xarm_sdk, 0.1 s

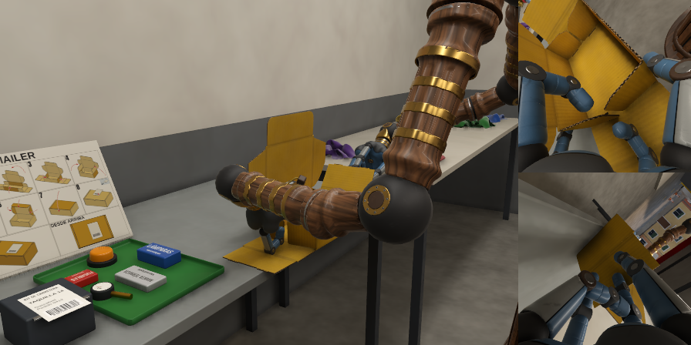R 518 -261 876, 2 91 -42, 1 42 91, 0, tips 0 34 123, 32 5 189, -1 36 190, -32 2 190. L 529 111 833, -1 -81 -58, -100 1 -1, 169, tips 0 91 179, 34 0 132, 3 -98 179, -31 0 131. Base. Camera -123 1105 1255, 59 -77 -23, -80 -60 -2
right.set_servo_cartesian([517.8, -260.6, 875.8, 114.9, 0.2, 178.8])
right.set_gripper_position(0)
right.move_thumb(0.0, 33.9, 123.0)
right.move_index(31.6, 5.0, 189.2)
right.move_middle(-0.8, 35.7, 190.2)
right.move_ring(-32.2, 2.4, 190.3)
left.set_servo_cartesian([529.0, 111.0, 832.8, -179.2, -54.3, -91.4])
left.set_gripper_position(737)
left.move_thumb(0.0, 91.0, 179.1)
left.move_index(34.1, 0.1, 131.8)
left.move_middle(3.2, -98.0, 178.8)
left.move_ring(-31.4, -0.3, 130.6)
base.move(0.0, 0.0, 0.0)

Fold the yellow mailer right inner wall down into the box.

right.set_servo_cartesian([518.5, -234.0, 894.2, 118.4, 0.1, 178.8])
right.move_thumb(0.0, 34.2, 121.8)
right.move_index(32.0, 4.8, 188.8)
right.move_middle(-0.7, 32.2, 189.9)
right.move_ring(-31.8, 3.2, 189.8)
left.set_servo_cartesian([527.1, 107.4, 825.7, -180.1, -58.1, -90.7])
left.set_gripper_position(672)
left.move_thumb(0.0, 85.7, 179.9)
left.move_middle(4.8, -85.7, 181.1)
left.move_ring(-34.7, 0.0, 131.7)
base.move(0.0, 0.1, 0.0)
